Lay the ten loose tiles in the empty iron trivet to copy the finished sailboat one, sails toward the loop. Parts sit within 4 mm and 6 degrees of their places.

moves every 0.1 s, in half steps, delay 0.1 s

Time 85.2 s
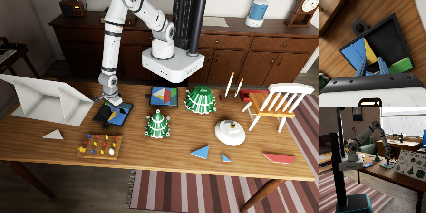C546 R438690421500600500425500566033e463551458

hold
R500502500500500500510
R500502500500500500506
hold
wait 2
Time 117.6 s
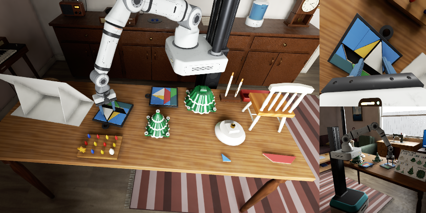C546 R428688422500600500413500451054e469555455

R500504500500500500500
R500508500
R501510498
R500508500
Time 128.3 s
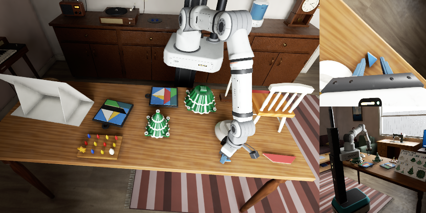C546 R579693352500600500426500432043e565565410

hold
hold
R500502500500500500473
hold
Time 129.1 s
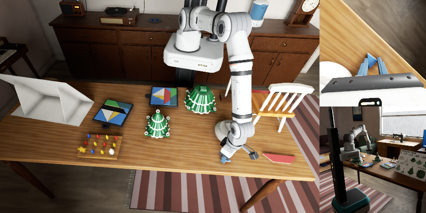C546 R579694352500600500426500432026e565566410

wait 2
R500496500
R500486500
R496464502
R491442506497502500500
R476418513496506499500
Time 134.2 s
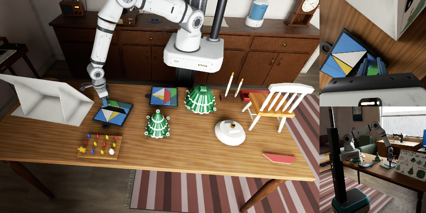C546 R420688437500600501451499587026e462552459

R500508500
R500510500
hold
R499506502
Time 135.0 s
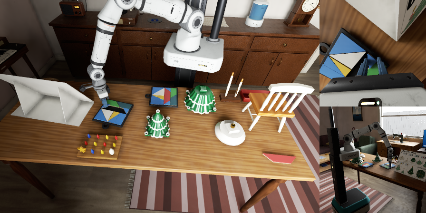C546 R420690437500600501451499587026e461553459

hold
R500504500
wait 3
R500502500498500499510
R500502500498500499506
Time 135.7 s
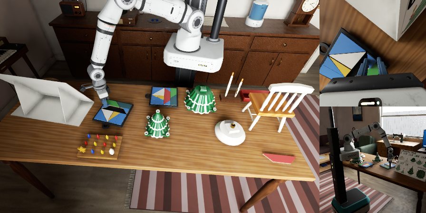C546 R420690437500600501451499587026e461553460

hold
hold
hold
hold
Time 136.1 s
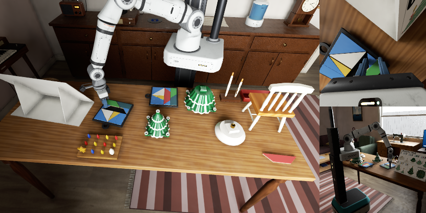C546 R420690437500600500451500587032e461553460

R499496502
R500488500
R504466498
R507444493500498503500
R517420483498492506500
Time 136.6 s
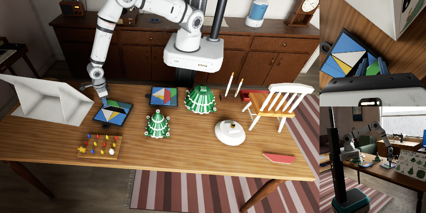C546 R420685437500600500451500587032e464547460

R533406472495486507523
R551398456493480510500
R571396442493474513500
R588396432492468514500
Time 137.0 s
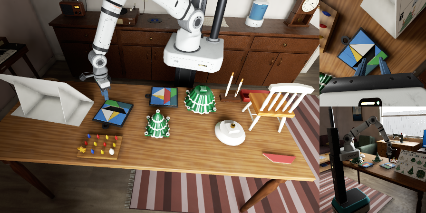C546 R429664429493600496441499581045e479528460

R597398429491464513500
R603408431490460510500
R607420434492460511500
R609446438493460510500
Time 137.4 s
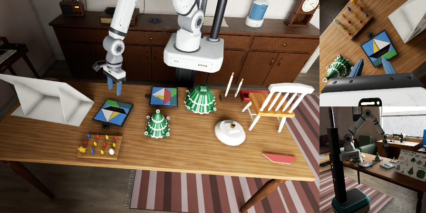C546 R450643415486598487422497562055e500511461

R614470441494460508500
R616490445497460505500
R618498449499458502500
R620502453500458500500
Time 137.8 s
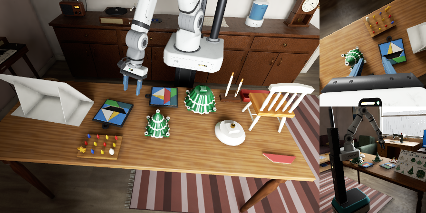C546 R474637402485597479407493537055e514506460

R620504456502458501500
R622504460502456501500
R624504461500456503500
R624504464500456503500
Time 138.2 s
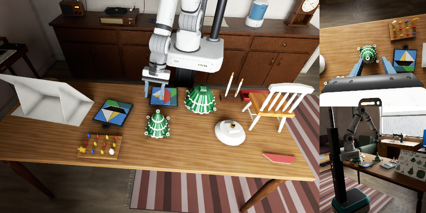C546 R500636393490597476401491506055e526505456

R626504465502456501500
R625504466500456500500
R625504469500458500500
R626504472499458502500
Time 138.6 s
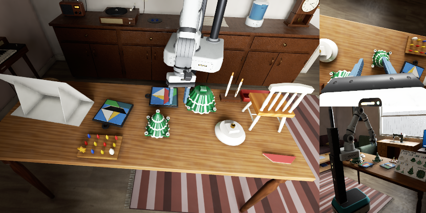C546 R526637386496597475404489474055e537505453

R627504473500458503500
R627504473500458503500
R627504473499458502500
R627504473499460502500
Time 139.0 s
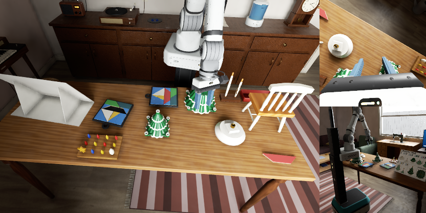C546 R553637381501597474417487446055e549507450

R627504473499460502500
R626504475499462502500
R628504476499464502500
R628508476502464501500
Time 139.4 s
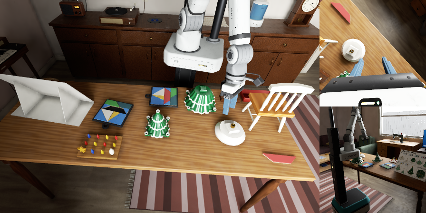C546 R580637376507596475435485425055e561511447

R626514475503464502500
R625532474507466505500
R623552475510468507500
R623580475511470508500
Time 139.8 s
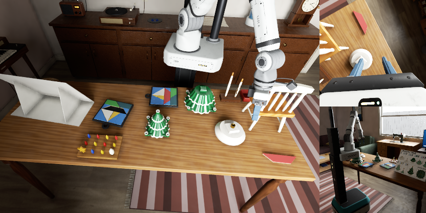C546 R607641370509598480457486411055e575522440

R620600473513470509500
R616616472514472508500
R611622472514476508500
R593620476511480508500
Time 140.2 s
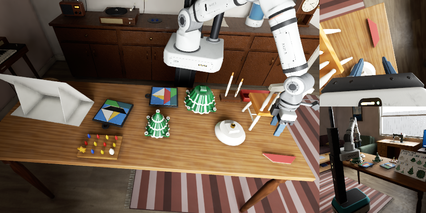C546 R632662365505600492478493403055e593550428

R574612479510484507500
R548592485507490505500
R529570491505494503500
R513542495
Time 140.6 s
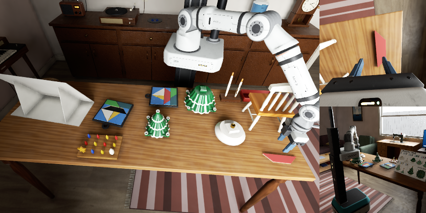C546 R646682361500600499488499401055e601576424

R504522498
R500508497
hold
hold
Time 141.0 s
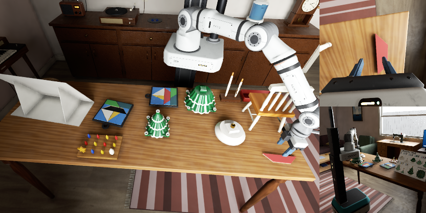C546 R647686361500600500489500401055e601579424

hold
R492502497
B506501502
B515501502
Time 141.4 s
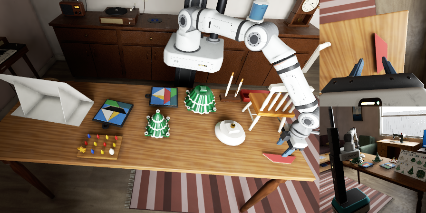C546 R647686360500600500489500401055e601579423

R502504497 B521501500
B518500497
B510500494
hold
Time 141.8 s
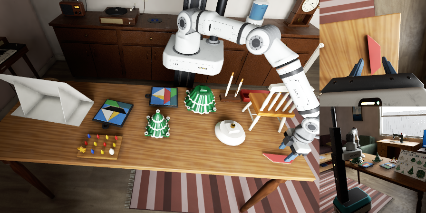C546 R647687354500600500490500401055e601579417

hold
hold
hold
hold
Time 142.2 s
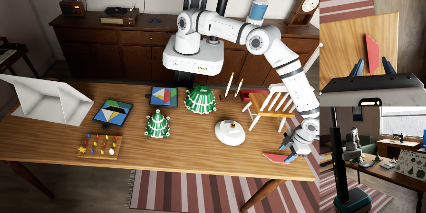C546 R646687354500600500489500401055e600579417

hold
hold
B500500500
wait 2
R500504500
R500508497
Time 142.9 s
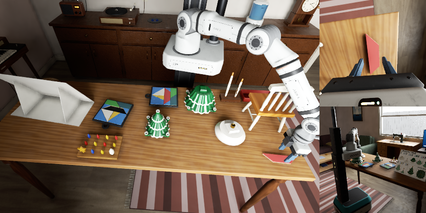C546 R646687354500600500489500401055e600579417

R498518496500502500500
R498526496
R500530497
R501526498
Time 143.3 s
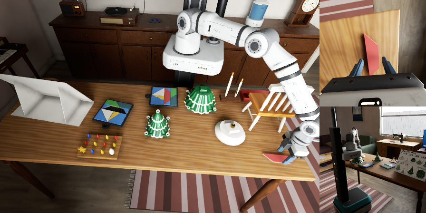C546 R646691353500600500488500401055e600584416

R500522500
R501512498
hold
hold
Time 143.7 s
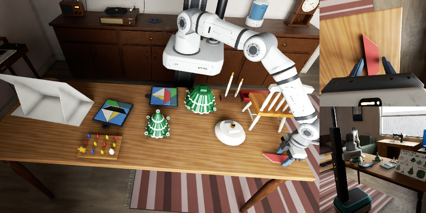C546 R646694353500600500488500401055e600587416

R500502500500500500473
hold
hold
hold
hold
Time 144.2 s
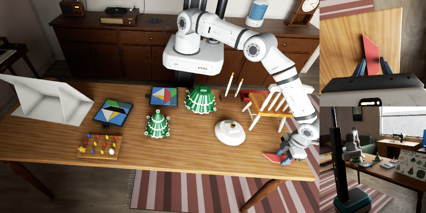C546 R646694353500600500488500401039e600587416

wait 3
R500498500
R499488502
R496464502500502500500
R490438503500504500500
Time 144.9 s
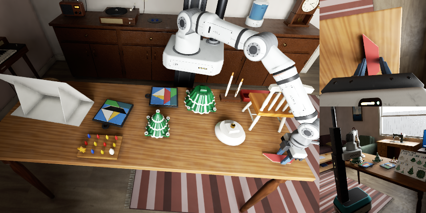C546 R646692353500600500488500401038e600583416

R474414509500508500500
R454400516500514500500
R428392525500524500500
R407392534502532501500
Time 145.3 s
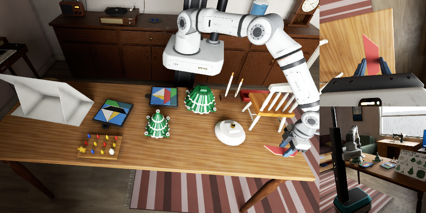C546 R639673355500600499480499402038e594558419

R390400540502538501500
R383412544502540501500
R377438547502544501500
R376462546502546501500
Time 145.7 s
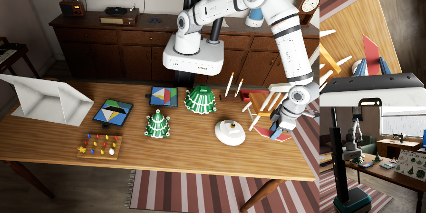C546 R616653364500600499454500411038e580532426

R374484545502546501500
R375496544502548501500
R377502545502550501500
R379502546502550501500
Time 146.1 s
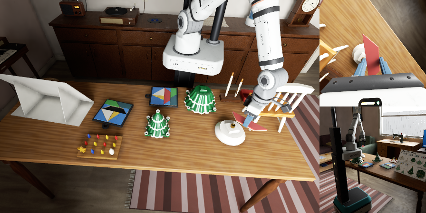C546 R589649373500600500426500432038e566521430

R377502547502552501500
R377502545499554502500
R377502545499554502500
R377502545502556501500
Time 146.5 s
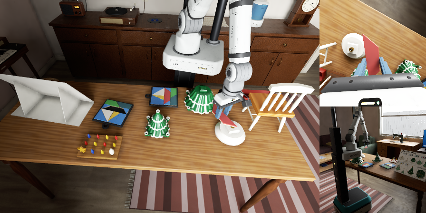C546 R563649383500600499406500465038e552514434

R377502545502558501500
R377502545502560501500
R378502543499562502500
R378502543499564502500
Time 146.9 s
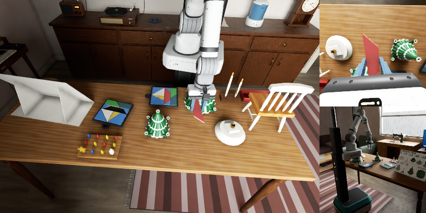C546 R537649393500600500400500508038e537510438

R377502545502564501500
R377502545502564501500
R375502544502566501500
R375502544502566501500
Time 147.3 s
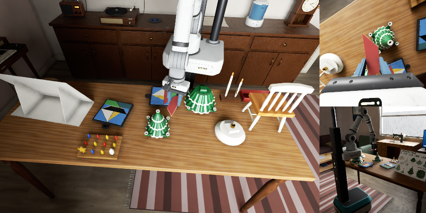C546 R511650402500600500415501553038e522509442

R375502544500564503500
R376502542500564503500
R376504542500564500500
R375510544500564500500
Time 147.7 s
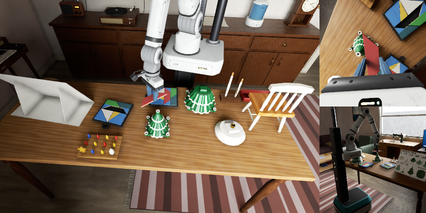C546 R485649412500600500449500586038e507510448

R375526544502562501500
R375546544502560501500
R378576543500556503500
R382600541500554503500
